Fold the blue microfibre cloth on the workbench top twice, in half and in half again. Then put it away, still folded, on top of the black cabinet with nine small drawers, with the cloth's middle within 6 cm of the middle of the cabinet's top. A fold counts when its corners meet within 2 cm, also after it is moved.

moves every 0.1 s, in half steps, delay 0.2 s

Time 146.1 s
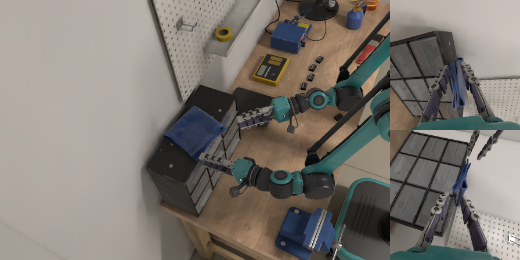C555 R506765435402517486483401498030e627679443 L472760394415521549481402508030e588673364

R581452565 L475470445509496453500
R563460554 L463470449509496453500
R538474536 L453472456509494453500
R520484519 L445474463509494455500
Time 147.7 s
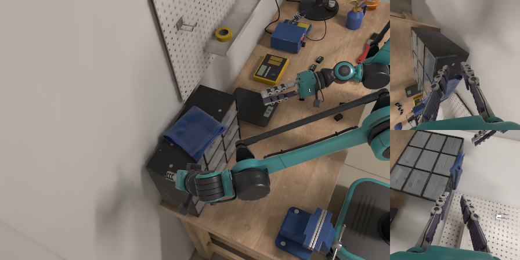C555 R527755450402517486483402498030e639665452 L449751378453571551414449492030e583680357

hold
hold
hold
hold
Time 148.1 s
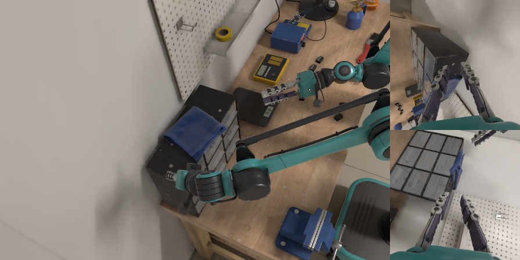C555 R527755450402517486483402498030e639665452 L449751378452571551415449492030e583680357

hold
hold
hold
hold
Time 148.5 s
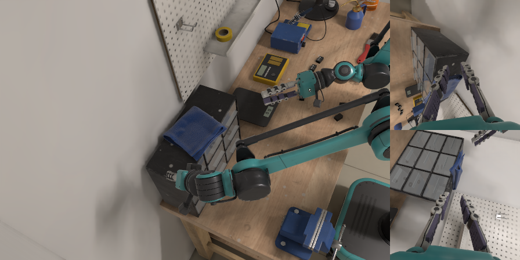C555 R527755450402517486483402498030e639665452 L449751378452571551415449492030e583680357

done
